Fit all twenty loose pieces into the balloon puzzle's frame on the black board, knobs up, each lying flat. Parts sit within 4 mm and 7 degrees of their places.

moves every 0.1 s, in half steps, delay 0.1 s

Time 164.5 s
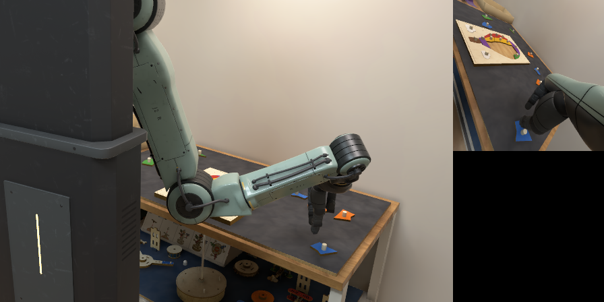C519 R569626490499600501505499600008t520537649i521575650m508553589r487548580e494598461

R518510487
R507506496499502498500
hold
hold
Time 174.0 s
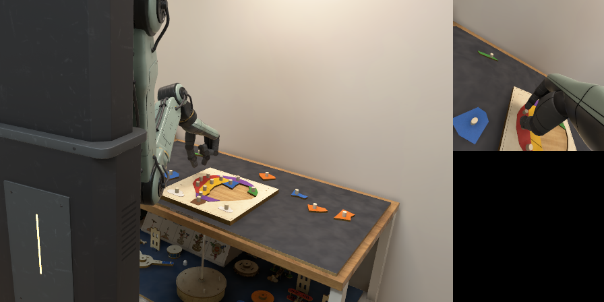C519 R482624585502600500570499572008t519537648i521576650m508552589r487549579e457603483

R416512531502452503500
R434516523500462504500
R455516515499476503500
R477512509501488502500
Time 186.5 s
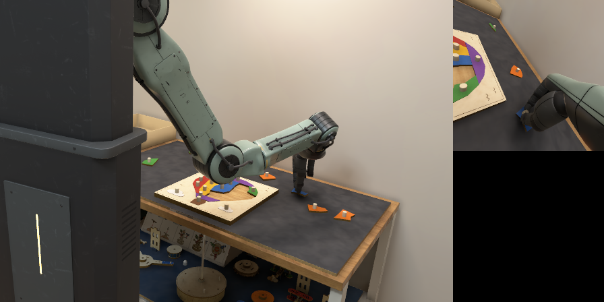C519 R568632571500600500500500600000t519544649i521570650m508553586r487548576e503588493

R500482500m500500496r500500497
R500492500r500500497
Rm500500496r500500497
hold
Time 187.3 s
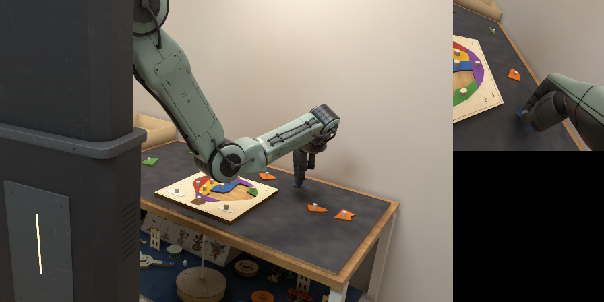C519 R568628571500600500499500600000t519544648i521570650m508553579r487549571e503588494

R487492498500508500500
R468488493500520500500
R449486489500532500500
R431488485500542500500
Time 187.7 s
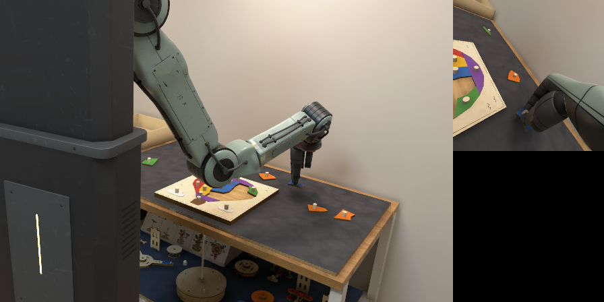C519 R562626569500600500514500599000t519544648i521570650m508554578r486551570e495593490

R420490483500550500500
R413492482500556500500
R411496483498558501500
R413500482498556501500
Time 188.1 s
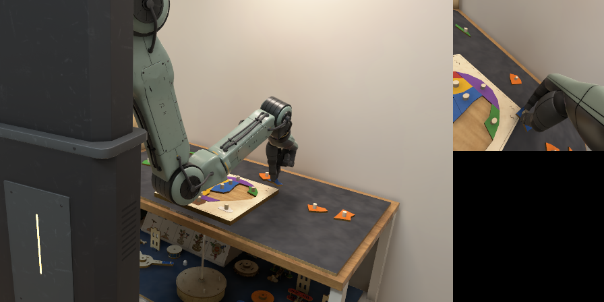C519 R543624565500600501553500585000t519544648i521570650m508554578r486551570e476601481

R413502482498554501500
R414502481498554501500
R414502481498556501500
R414502481498556501500
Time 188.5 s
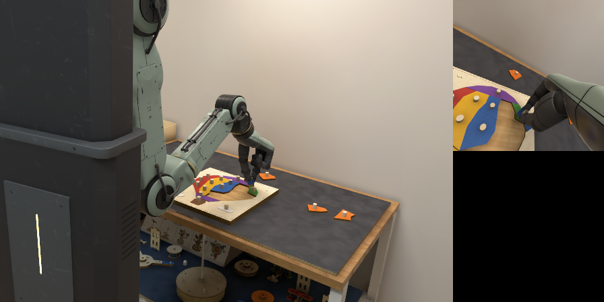C519 R524624560500600501583500555000t519544648i521570650m508554578r486551570e463604473

R413504482497556499500
R416506485498554501500
R432508487498544501500
R450512490498532501500
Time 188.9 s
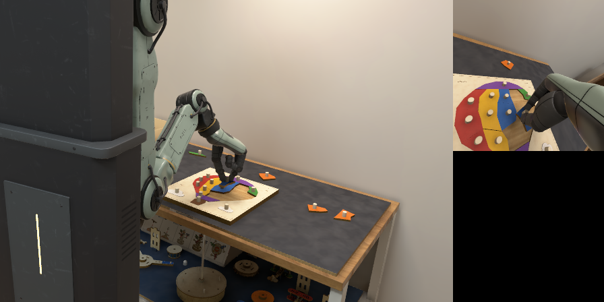C519 R507625556501600501598499519000t519544648i521570650m508554578r486551570e458605470

R471514494497518502500
R487516498498508501500
R493518500503502493500
R492518498507500484500
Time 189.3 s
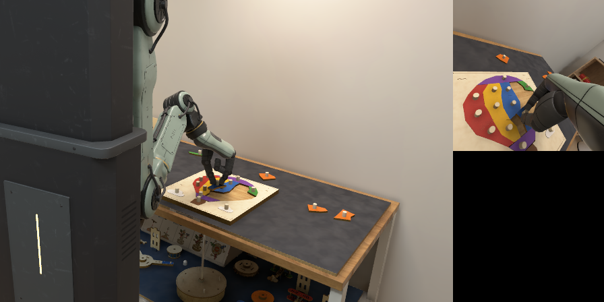C519 R503628556502600501599498510000t519544648i521570650m508554578r486551570e458605470

R492514495506498483500
R493512497506498487500
R497512499505500492500
R498510501
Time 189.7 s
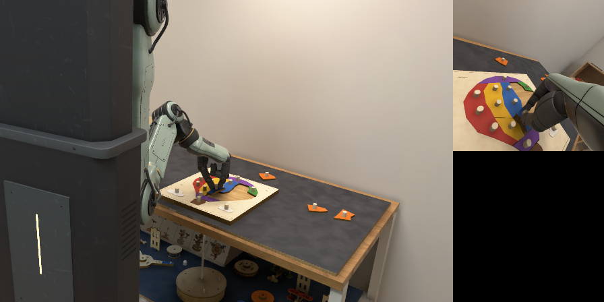C519 R502631555514599507598486510000t519544648i521570650m508554578r486551570e456605463

R493506500
R487502498499500503500
R493504500496500509500
R502508503493500516500
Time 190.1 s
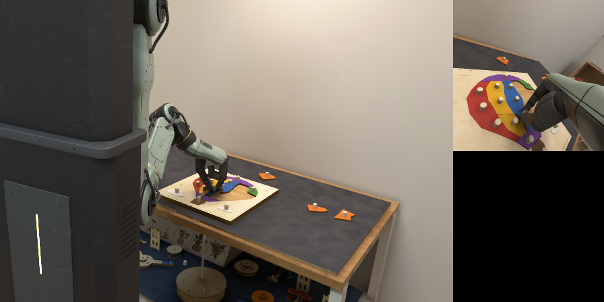C519 R500632555511599506599489510000t519544648i521570650m508554578r486551570e456605463

R507510503491500517500
R505506504492500514500
R503502501
R503500501
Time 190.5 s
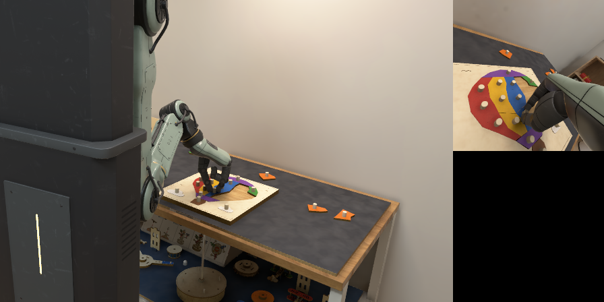C519 R501633556501600500599499510000t519544648i521570650m508554578r486551570e457605468

hold
hold
hold
hold
hold
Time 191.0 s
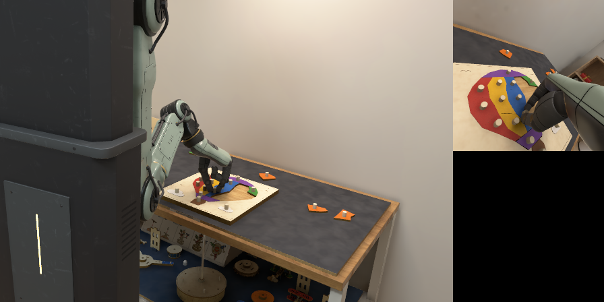C519 R501633556501600500599499510000t519544648i521570650m508554578r486551570e457605468

Rt501502499i501497499
Rt500499500i500499500
Ri500501500
hold
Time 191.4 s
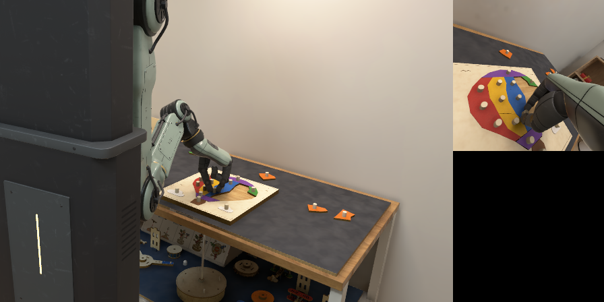C519 R501633556502600500599498510001t519542648i522570650m508554578r486551570e457605468

Rt500499500i500502500
hold
Rt500496500i499504500
Ri499503500m500500502r500499502
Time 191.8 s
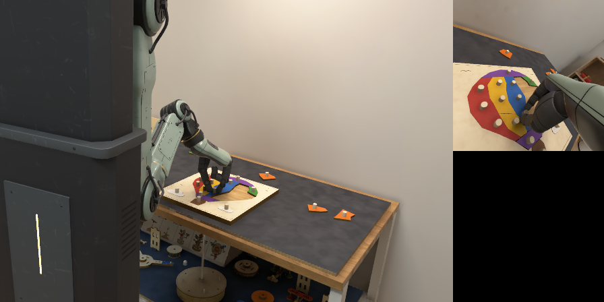C519 R501633556501600500599498510004t519541648i521573650m508554578r486551570e457605468

Rt500497500m500498504r500498505
Rt500498500i500501500m500499504r500499506
R500496500m500497506r501499506
R500490500m500498505r501499505
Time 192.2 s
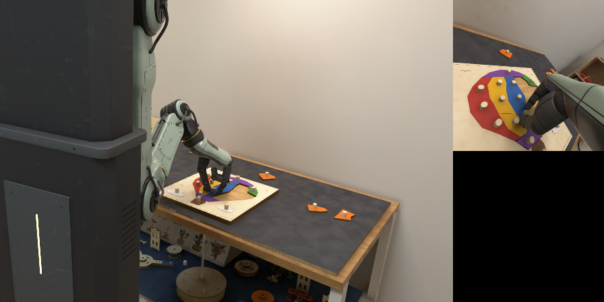C519 R501633556501600500599498510007t519538648i521575650m508552582r486550575e457605468

R500480500m500499504
R498470501m500500503
R497466511500498500500m500501502r500500501
R496468528498496501500m500501502
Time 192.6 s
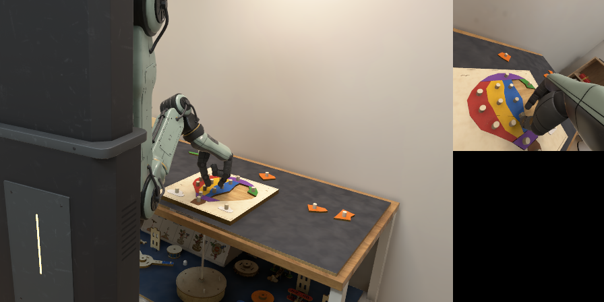C519 R501627556502600501599498511007t519537648i521575650m508551587r487548579e458605470

R492476553498492501500
R486488583500488500500m499501502
R482496606500484500500
R480498622501482502500
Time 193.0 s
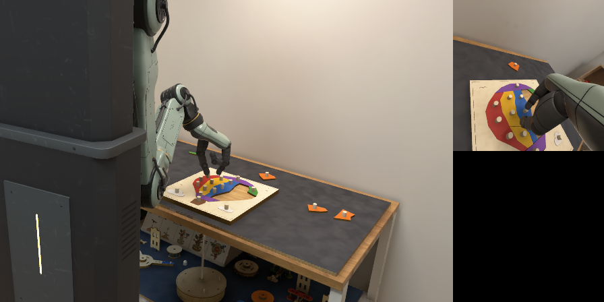C519 R498624573501600500598499519008t519537648i521575650m508552589r487548579e459602485

R478498627501480502500
R479498629501480502500
R479498629503480501500
R478498632503480501500
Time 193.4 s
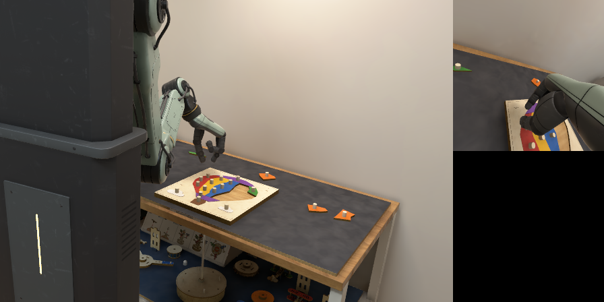C519 R493624602501600499594500534008t519537648i521575650m507552590r487548579e460595507

R478500627503480501500
R480500619503482501500
R481502609503484501500
R484506598504486500500
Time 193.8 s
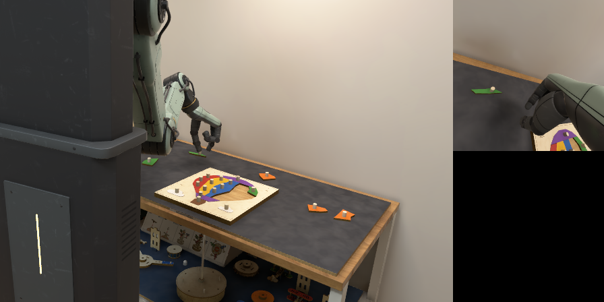C519 R488624628500600498589501546008t519537648i521575650m507552590r487548579e459582527

R487508587504486500500
R488510577503488501500
R490512569503490501500
R491514552504492500500
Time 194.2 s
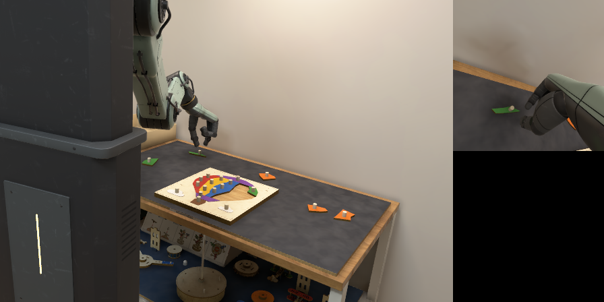C519 R485626646500600498584501554008t519537648i521575650m507552590r487548579e459569540

R496512528
R499508510503498501500
hold
hold
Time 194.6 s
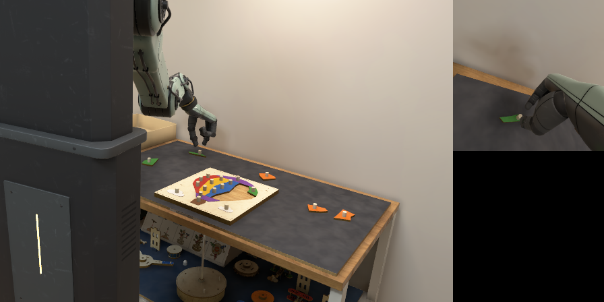C519 R484628650500600500583500556008t519537648i521575650m507552590r487548579e459565543

hold
hold
hold
R500512500
R500522500
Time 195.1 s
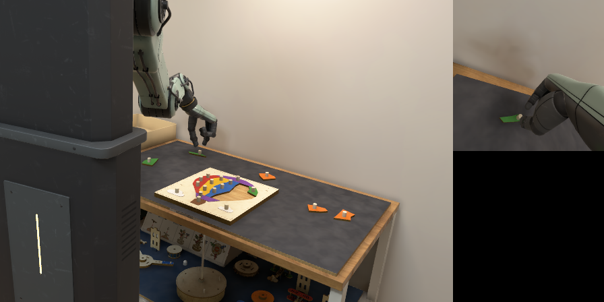C519 R484628650500600500583500556008t519537648i521575650m507552590r487548579e459565543

R500526500
R500526500
R502522499
R500514500
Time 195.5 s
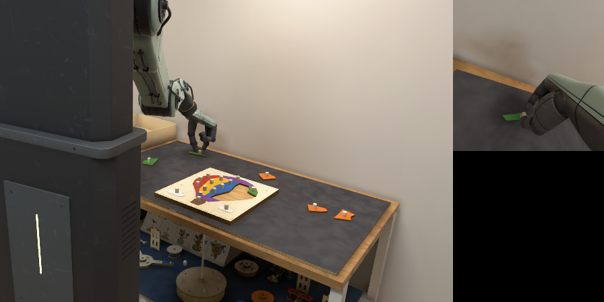C519 R484634650500600500583500556008t519537648i521575650m507552590r487548579e459564544

R500506500
R500502500
hold
Rt500503500i500497500
Rt500504500i500495500
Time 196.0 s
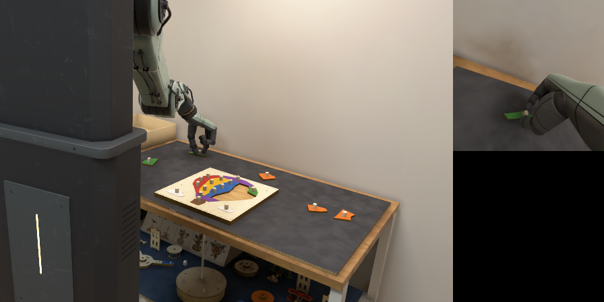C519 R484636650500600500583500556008t519537648i521575650m507552590r487548579e459564544

Rt500504500
Rt500504500i500496500
Rt500503499i500497499m500500499r500500499
Rt501506498i501494498m501500496r500500496
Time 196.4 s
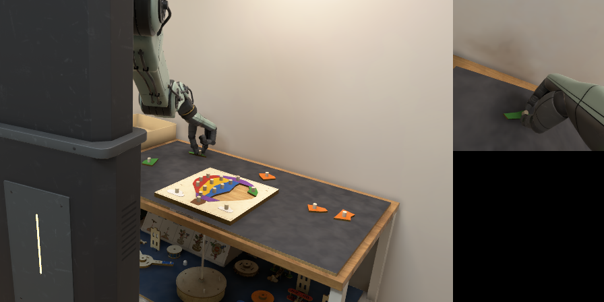C519 R484636650500600500583500556001t519541649i521571650m507552590r487548579e459564544

R500496500
R500488500m500500496r500500496
R500478500i501495499m500500496r500500497
R500470500m500500496r500500497
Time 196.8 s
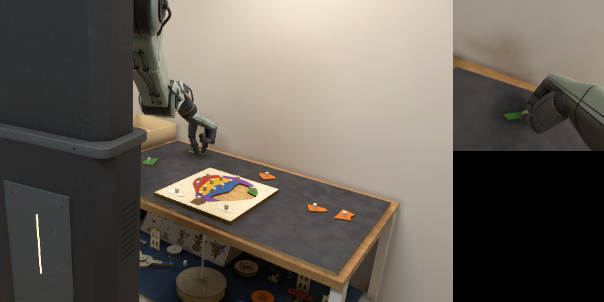C519 R484634650500600500583500556000t520542648i522569650m508552585r487549575e459565543

R500470500m500500496r500500497
R500478500m500500496r500501497
R500488500
Rm500501497r500501498
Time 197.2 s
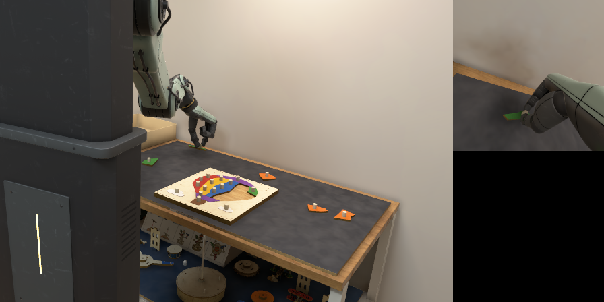C519 R484628650500600500583500556000t520542648i522569650m508553580r487549571e459565543

hold
Rr499501499
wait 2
R501496495500498500500
R505492485
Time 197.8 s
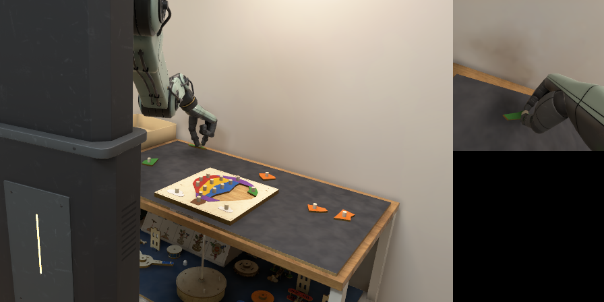C519 R484628650500600500583500556000t520542648i522569650m508554578r486550569e459566542

R511490468500494500500
R513488452500492500500
R518488440500490500500
R520490432500488500500
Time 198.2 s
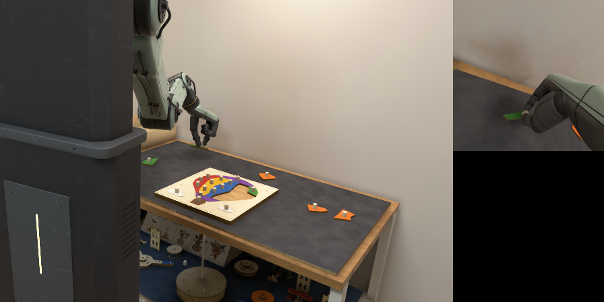C519 R487625642500600501580499560000t520542648i522569650m508554578r486551569e461577532

R521492427498488501500
R525494417498486501500
R529498408497484499500
R532500397497484499500
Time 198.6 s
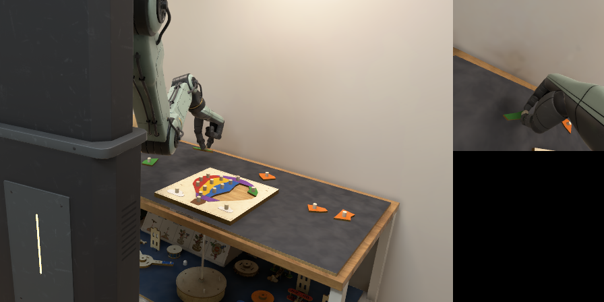C519 R492624625500600501574499568000t520542648i522569650m508554578r486551569e463590515

R533500392498482501500
R535502386498480501500
R535502383498480501500
R535502383498480501500
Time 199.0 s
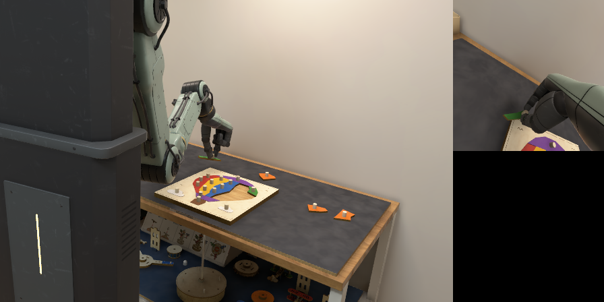C519 R500624601500600501563499577000t520542648i522569650m508554578r486551569e465600493

R535502383498480501500
R535502383497480499500
R535500383497480499500
R535502386498482501500
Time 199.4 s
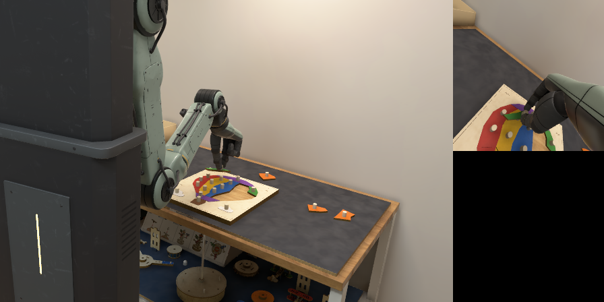C519 R508624575500600501551499586000t520542648i522569650m508554578r486551569e462604474

R533504392498482501500
R529508404498484501500
R523510426497488499500
R516512449497490499500
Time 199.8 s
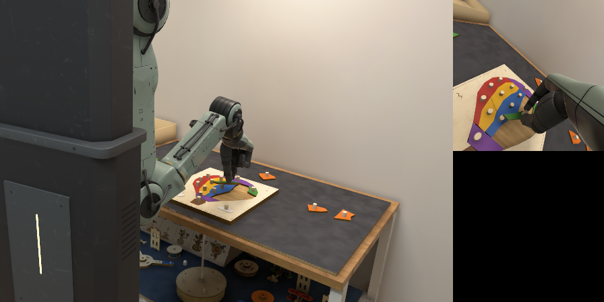C519 R515625553500600501539499592000t520542648i522569650m508554578r486551569e457605463

R510514473
R504516488500498500500
R502516496502500499500
R499518498
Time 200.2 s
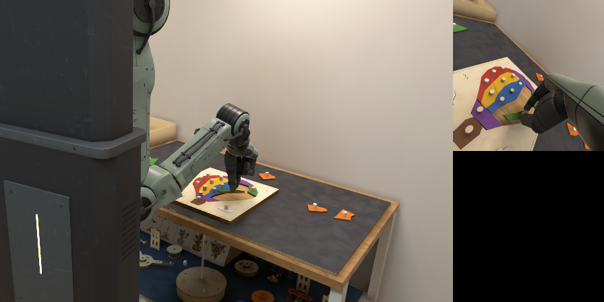C519 R517628547500600501536499593000t520542648i522569650m508554578r486551569e455605461

R500518500502500499500
R500518500
R500516500
R498512497
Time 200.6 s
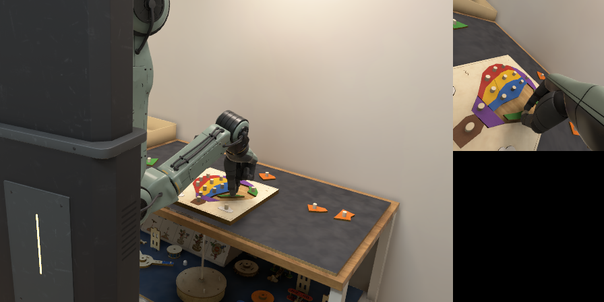C519 R517632547501600502536498593000t520542648i522569650m508554578r486551569e453605459

R495506491
R493504488
R496504493
R500504500500498500500
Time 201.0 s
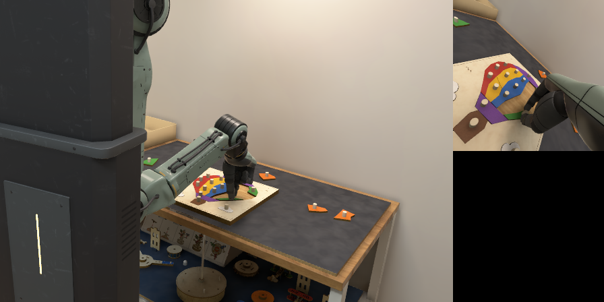C519 R516633546501600502536498593000t520543648i522569650m508554578r486551569e451605457

hold
R500500500500500500500
hold
hold
hold
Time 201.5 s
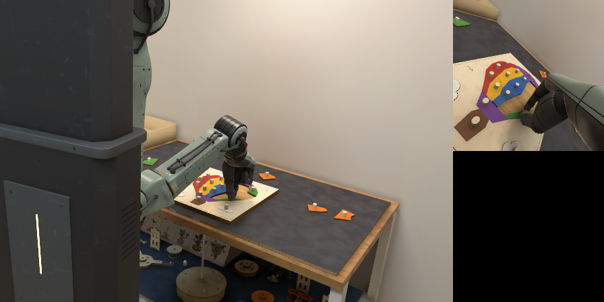C519 R516633546501600502535498594000t520542648i522569650m508554578r486551569e451605457

Rt500503500i500497499
Rt500501500i500499500
Rt500499500i500501500
hold
Rt500499500i500501500
Rt500499500i500502500
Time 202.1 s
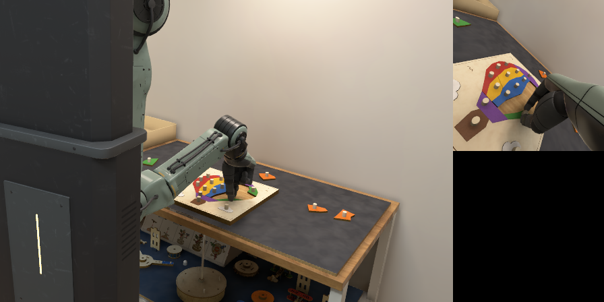C519 R516633546501600502535498594003t519541648i522571650m508554578r486551569e451605457

Rt500497500i499504500
hold
Ri499503500m500499504r500499504
Ri500502500m500498505r500499506
R500498500t500499500m500500504r500499507
